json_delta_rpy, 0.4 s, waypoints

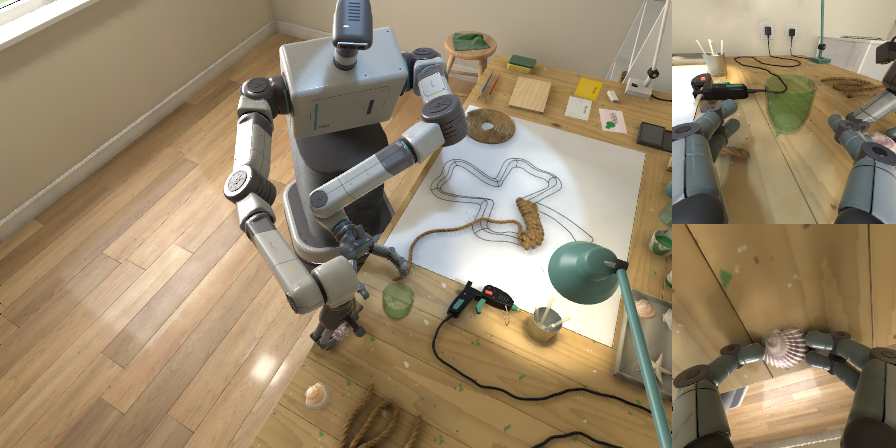R 831 -210 -1, 0 0 -100, 46 -89 0, 40, tips 0 -28 129, 12 29 130, -12 29 130. L 757 -77 55, 93 34 -17, 34 -94 0, 100, tips 0 59 146, 12 -58 146, -12 -58 146. Camera 1262 -301 945, -62 14 -77, 26 96 -4

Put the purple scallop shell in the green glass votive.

{"right": {"position": {"x": 0.8, "y": 0.1, "z": 3.3}, "grip": 0.20, "thumb": {"thumb_x": 0.0, "thumb_y": 3.9, "thumb_z": -1.0}, "index": {"index_x": 0.0, "index_y": -1.0, "index_z": -0.7}, "middle": {"middle_x": 0.0, "middle_y": -2.4, "middle_z": 0.1}}, "left": {"position": {"x": 6.8, "y": 0.9, "z": -3.7}, "grip": 0.73, "thumb": {"thumb_x": 0.0, "thumb_y": -7.0, "thumb_z": 0.0}, "index": {"index_x": 0.0, "index_y": 6.0, "index_z": 0.0}, "middle": {"middle_x": 0.0, "middle_y": 6.0, "middle_z": 0.0}}}
